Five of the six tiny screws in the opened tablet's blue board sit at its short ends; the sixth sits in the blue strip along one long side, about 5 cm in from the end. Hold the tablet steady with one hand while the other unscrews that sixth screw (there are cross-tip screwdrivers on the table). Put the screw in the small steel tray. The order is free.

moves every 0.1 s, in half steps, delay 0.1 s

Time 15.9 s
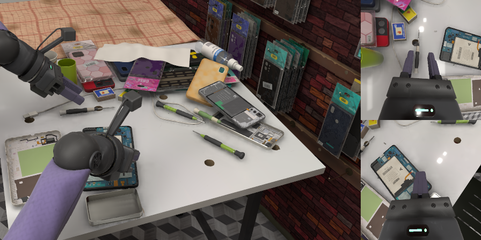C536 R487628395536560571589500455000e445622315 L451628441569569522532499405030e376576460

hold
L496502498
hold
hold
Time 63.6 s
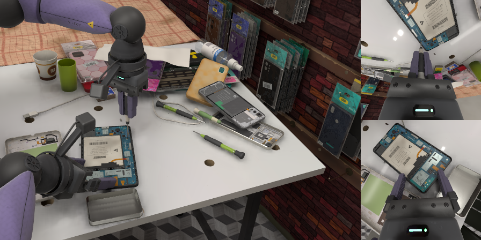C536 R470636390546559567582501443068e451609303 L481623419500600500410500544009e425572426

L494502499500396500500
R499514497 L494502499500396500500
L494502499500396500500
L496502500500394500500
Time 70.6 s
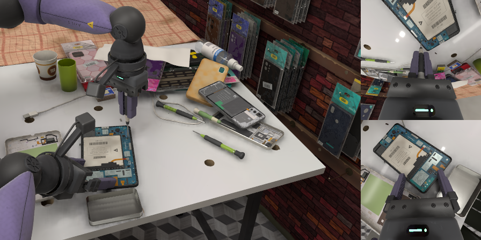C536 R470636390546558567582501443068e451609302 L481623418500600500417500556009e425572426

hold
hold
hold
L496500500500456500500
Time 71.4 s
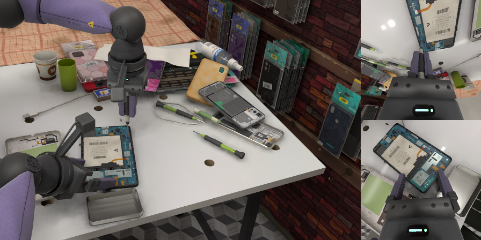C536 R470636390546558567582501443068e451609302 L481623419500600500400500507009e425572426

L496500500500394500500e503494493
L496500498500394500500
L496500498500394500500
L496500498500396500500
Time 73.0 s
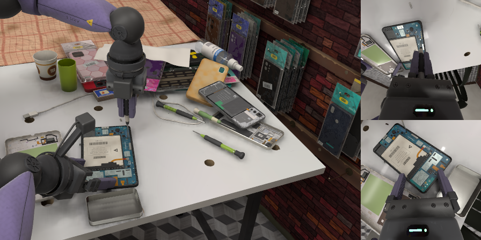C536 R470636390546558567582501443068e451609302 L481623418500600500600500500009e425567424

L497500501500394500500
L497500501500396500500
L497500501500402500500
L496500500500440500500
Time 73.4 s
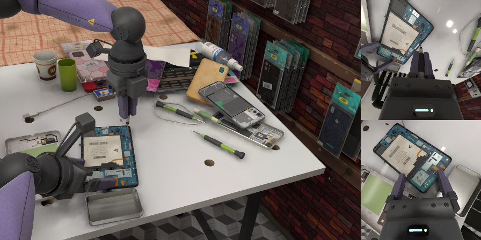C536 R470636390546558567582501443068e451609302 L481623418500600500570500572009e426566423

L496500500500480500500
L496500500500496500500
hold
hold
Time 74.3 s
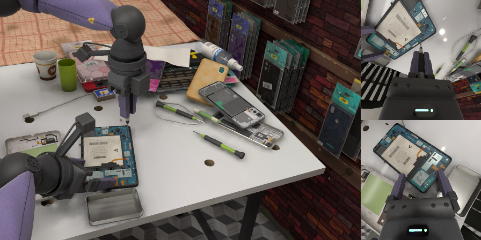C536 R470636390546558567582501443068e451609302 L481622418500600500560500580009e425566423

L496498498500604500500
L494500499500604500500
L494500499500606500500
L496500500500606500500
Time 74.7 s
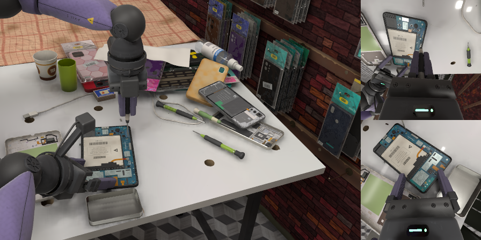C536 R470636390546558567582501443068e451609302 L481622418500600500599500514009e425567425

L496498500501604498500
L496498500501604498500
L496500500500606500500
L497500501500604500500
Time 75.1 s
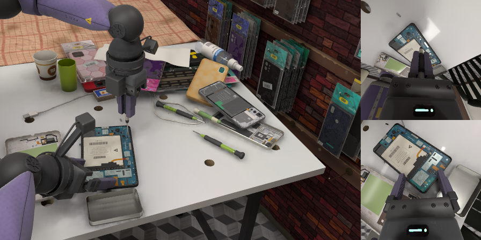C536 R470636390546558567582501443068e451609302 L480622418500600500579500439009e425568426

L497500501500604500500
L496498500500606500500
L496498500500606500500
L496500500500604500500
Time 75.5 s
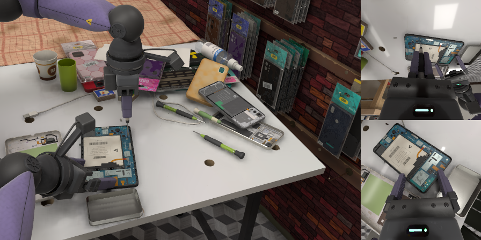C536 R470636390546558567582501443068e451609302 L480622418500600500511500401009e425570427

L497500501500604500500e505502494
L497498501500606500500
L498498499500606500500
L498500499500606500500
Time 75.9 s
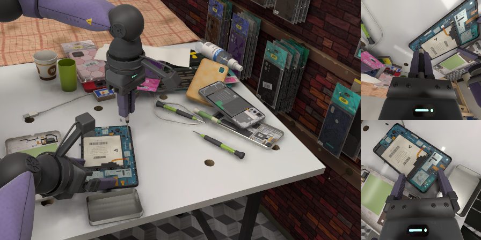C536 R470636390546558567582501443068e451609302 L480622418500600500436500423009e425570427

L497500501500604500500
L497500501500604500500
L498500499500604500500
L498500499500606500500
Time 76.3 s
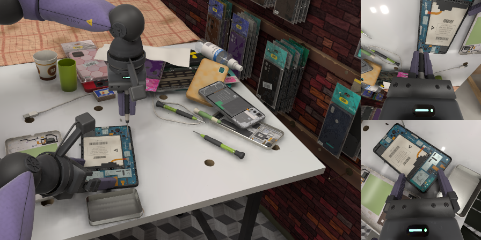C536 R470636390546558567582501443068e451609302 L481622419500600500400500492009e425571427

L498500499500598500500
L496500498500560500500
L496500498500522500500
hold
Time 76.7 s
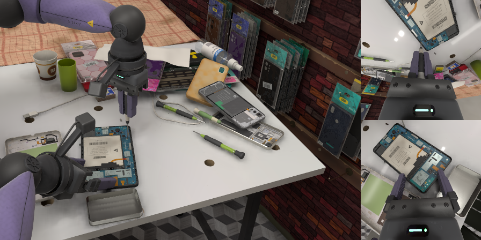C536 R470636390546558567582501443068e451609302 L481622418500600500416500555009e425572427

hold
L497500501
L497502501
L495502502
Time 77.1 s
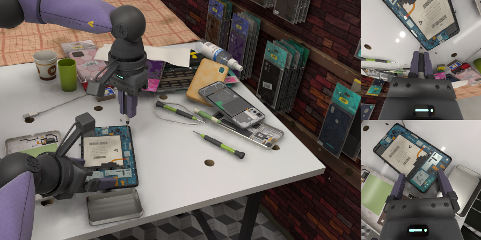C536 R470636390546558567582501443068e451609302 L481622419500600500418500557009e425572426

hold
L496498498
L497498497
L498498499
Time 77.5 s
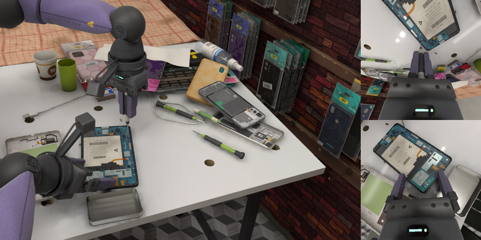C536 R470636390546558567582501443068e451609302 L481622419500600500417500556009e425572427

L497500503
L495500502
L495500497
L497498497
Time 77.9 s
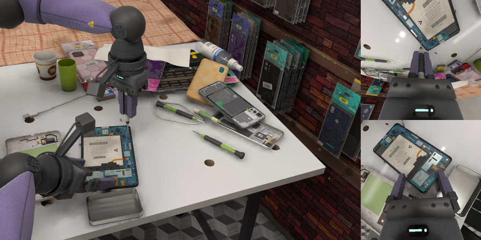C536 R470636390546558567582501443068e451609302 L481623419500600500417500556009e425573427

L500498500
L497500501
L494500499
hold
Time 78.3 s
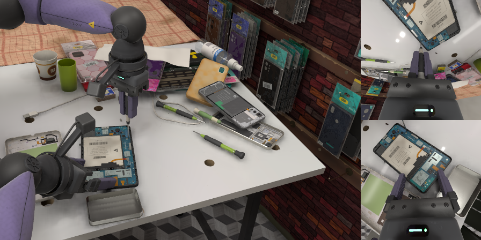C536 R470636390546558567582501443068e451609302 L481623419500600500417500556009e425573426

hold
hold
L496500500500456500500
L496500500500412500500
L496500500500396500500
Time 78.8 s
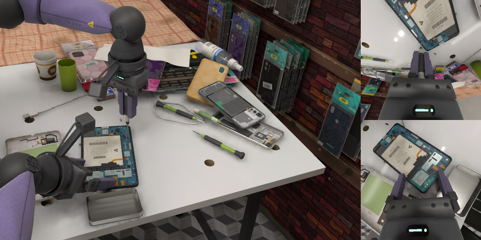C536 R470636390546558567582501443068e451609302 L481623419500600500411500545009e425572427

L494500499500396500500
L494500499500394500500
L496500500500394500500e503496495
L496500500500396500500
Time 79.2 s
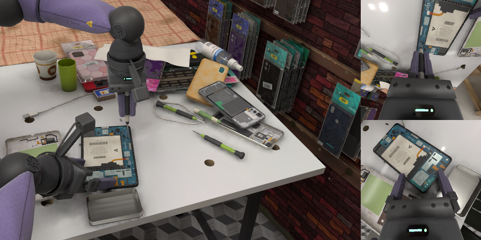C536 R470636390546558567582501443068e451609302 L481623419500600500406500467009e425572427

L496500498500396500500
L496500498500394500500
L496500498500394500500
L496500498500396500500
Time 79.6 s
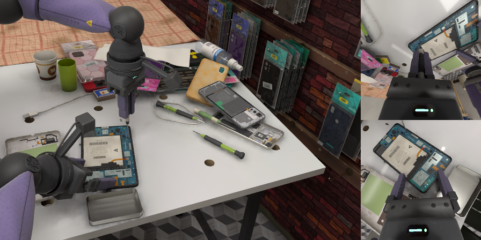C536 R470636390546558567582501443068e451609302 L480623419500600500458500409009e425571427

L496500498502396501500
L496500498502394501500
L496500498500394500500e502492492
L496500498500396500500
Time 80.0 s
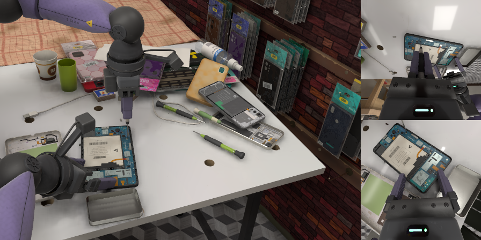C536 R470636390546558567582501443068e451609302 L480623418500600500536500407009e425570426

L496500498500394500500
L496500498500394500500
L498500499500396500500
L498500499500394500500
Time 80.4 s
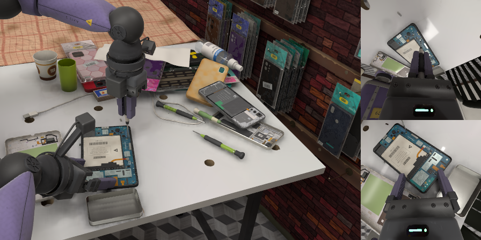C536 R470636390546558567582501443068e451609302 L481623418500600500592500461009e425568425

L498500499500394500500
L497500501500396500500
L497500501500396500500
L497500501500394500500
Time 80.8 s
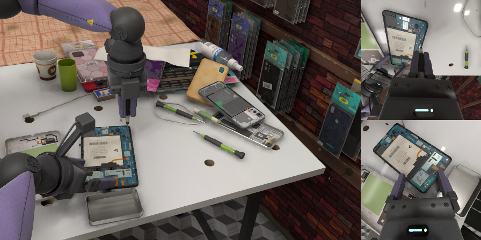C536 R470636390546558567582501443068e451609302 L481623418500600500592500539009e425567424

L497500501500402500500
L496500500500440500500
L496500500500480500500
hold
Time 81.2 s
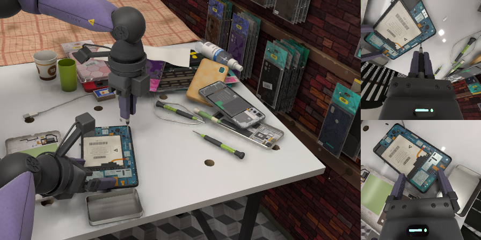C536 R470636390546558567582501443068e451609302 L481623418500600500549500587009e426566423

hold
L496498498
L496494498500508500500
L496494500500544500500
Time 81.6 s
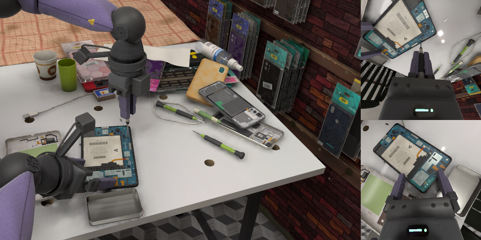C536 R470636390546558567582501443068e451609302 L481622418500600500549500587009e426566423

L496496500500584500500
L496498498500602500500
L495500497500604500500
L494500499500604500500
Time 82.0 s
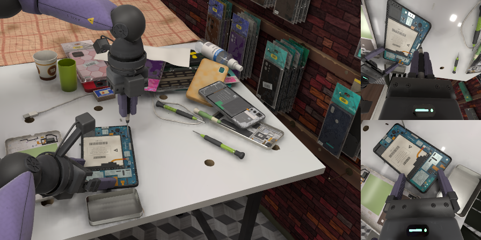C536 R470636390546558567582501443068e451609302 L481622418500600500590500543009e425567424

L496498500500604500500
L496498500500604500500
L496500500500606500500
L496500500501606498500
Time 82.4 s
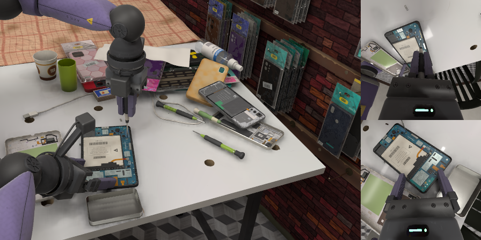C536 R470636390546558567582501443068e451609302 L481622418500600500594500465009e425568425

L496500500501604498500e502502501
L496498500500604500500
L496498500500604500500
L497500501500604500500
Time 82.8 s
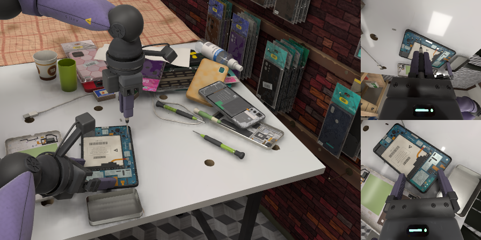C536 R470636390546558567582501443068e451609302 L480622418500600500540500408009e425568426

L497500501500606500500
L497498501500606500500
L497498501500604500500
L497500501500604500500
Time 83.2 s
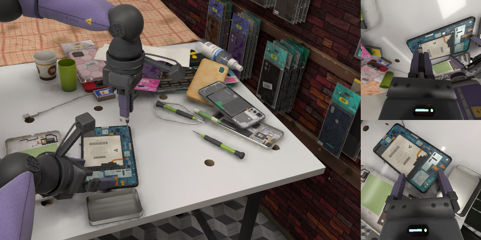C536 R470636390546558567582501443068e451609302 L480622418500600500462500408009e425570427

L497500501500606500500
L497500501500606500500
L496500500500606500500
L496500498500606500500
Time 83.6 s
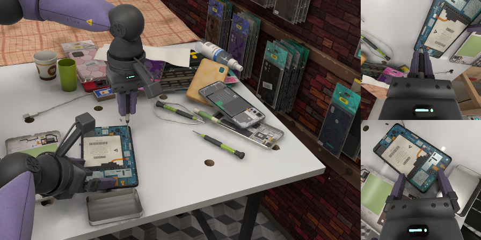C536 R470636390546558567582501443068e451609302 L481622419500600500407500463009e425571427

L498500499502604501500
L498500499502604501500
L498500499500598500500
L498500499500560500500
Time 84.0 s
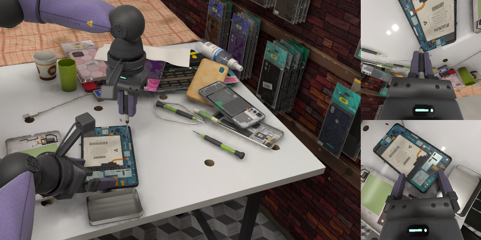C536 R470636390546558567582501443068e451609302 L481622419500600500409500541009e425572427

L498500499500522500500
hold
L496498500
hold
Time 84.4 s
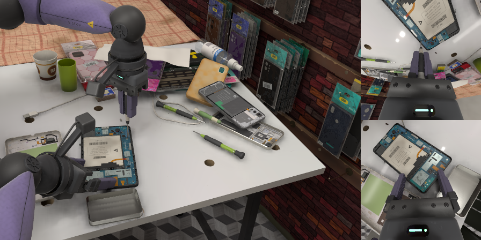C536 R470636390546558567582501443068e451609302 L481622419500600500418500557009e425573427

hold
L496502498
L497504497
L495502497
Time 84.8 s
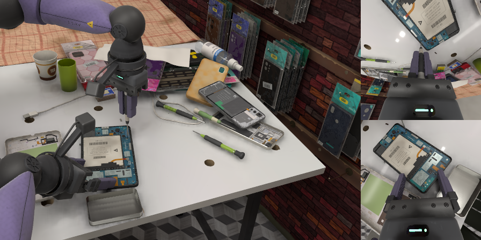C536 R470636390546558567582501443068e451609302 L481622419500600500418500557009e425573427

hold
L498500499
L500500500
L497500501
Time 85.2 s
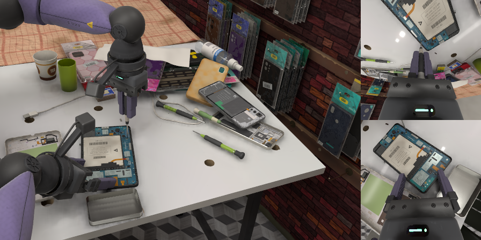C536 R470636390546558567582501443068e451609302 L481622418500600500418500557009e425573427

L493500501
L494500499
L497500497
L498500499
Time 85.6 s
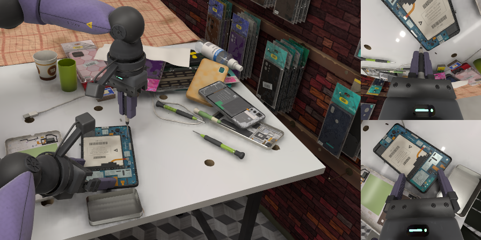C536 R470636390546558567582501443068e451609302 L481623418500600500418500557009e425573427

L498500504
L497500503
L496500498
hold
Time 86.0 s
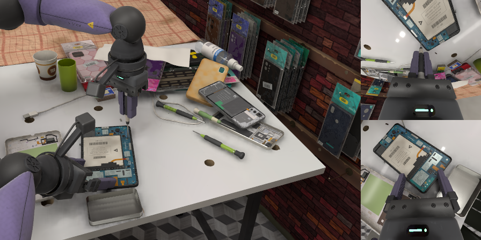C536 R470636390546558567582501443068e451609302 L481623419500600500417500556009e425573427

hold
hold
L495500497
L495500496
L498500499
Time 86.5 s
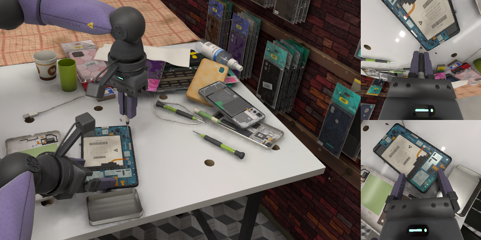C536 R470636390546558567582501443068e451609302 L481623418500600501418500557009e425573427

L499500502
L497500503
L493500501
L496500498
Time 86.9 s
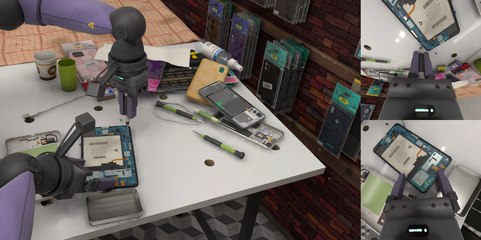C536 R470636390546558567582501443068e451609302 L481623418500600500418500557009e425573427

L501500498
L497500501
L494500504
L495500502
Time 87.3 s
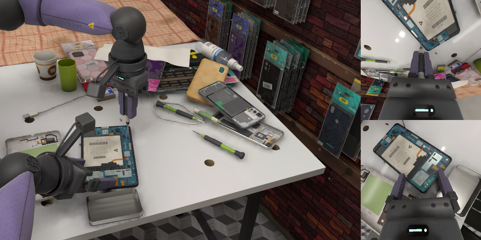C536 R470636390546558567582501443068e451609302 L481623418500600500418500557009e425573426

L496500498
hold
hold
L497500497
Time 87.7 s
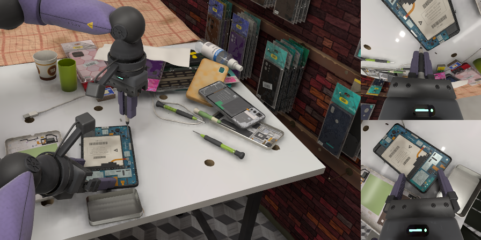C536 R470636390546558567582501443068e451609302 L481623419500600500417500557009e425573427

hold
L497500501
L497500503
L496500500
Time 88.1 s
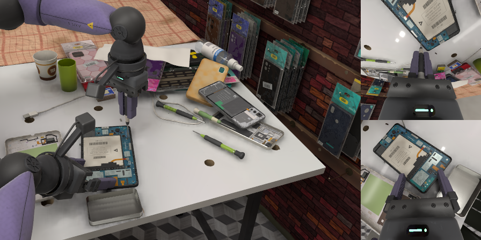C536 R470636390546558567582501443068e451609302 L481623418500600500418500557009e425573426

L495500497
L496500498
L499500502
L497500501
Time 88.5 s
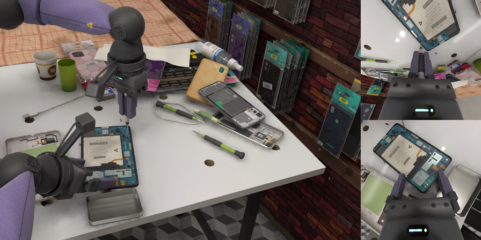C536 R470636390546558567582501443068e451609302 L481623418500600500418500557009e425573427

L494500499
hold
L496500500
hold
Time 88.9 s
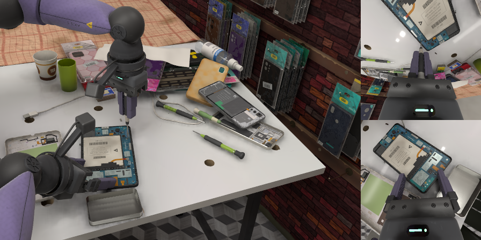C536 R470636390546558567582501443068e451609302 L481623418501600500418500557009e425573427

hold
L498500499
hold
L496500500
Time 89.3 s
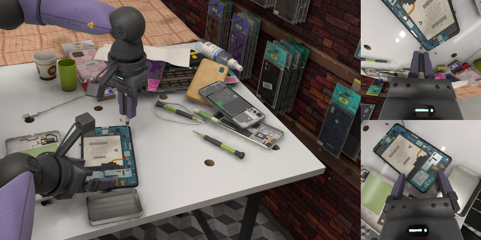C536 R470636390546558567582501443068e451609302 L481623418500600500417500556009e425573427

L490500502
L494500499
L497500497
L498500499
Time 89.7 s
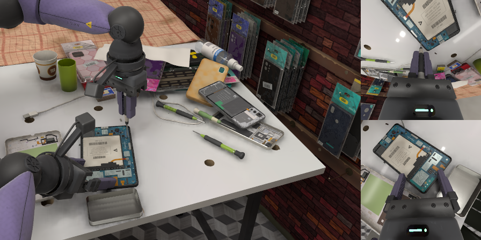C536 R470636390546558567582501443068e451609302 L481623418500600500417500557009e425573428

L497500503
L495500502
L495500497e502496496
Le501492494
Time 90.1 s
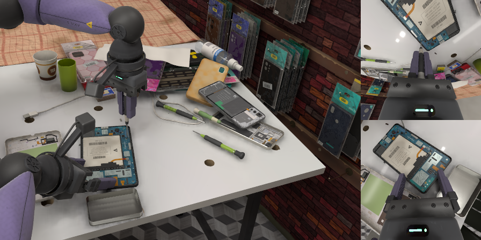C536 R470636390546558567582501443068e451609302 L481623418500600500418500557009e425573427

L496500498
L497500501
hold
hold
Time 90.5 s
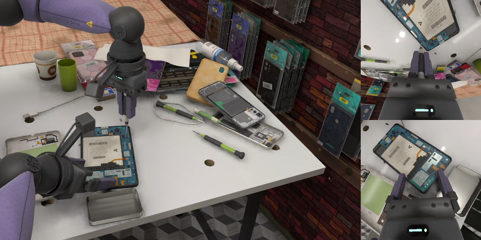C536 R470636390546558567582501443068e451609302 L481623418500600500418500557009e425572427

L499500502
hold
L496500500
L492500498
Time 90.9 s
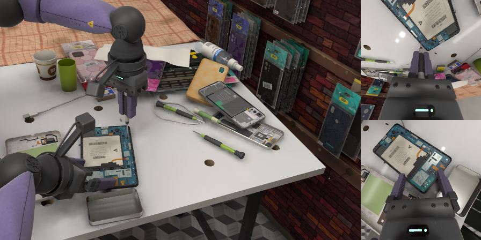C536 R470636390546558567582501443068e451609302 L481623419500600500417500556009e425572426

L496500498
L499500497
L497500501
L493500501
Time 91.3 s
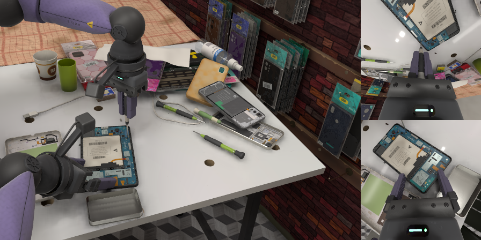C536 R470636390546558567582501443068e451609302 L481623418500600501418500557009e425572426

L494500499
L497500497
hold
L496500500
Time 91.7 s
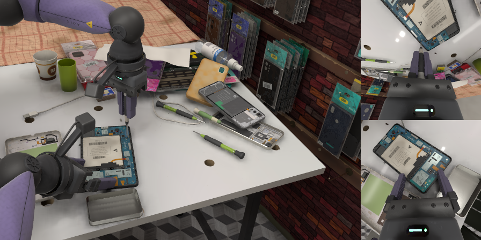C536 R470636390546558567582501443068e451609302 L481623418500600501418500557009e425572427

hold
hold
hold
L497500503
hold
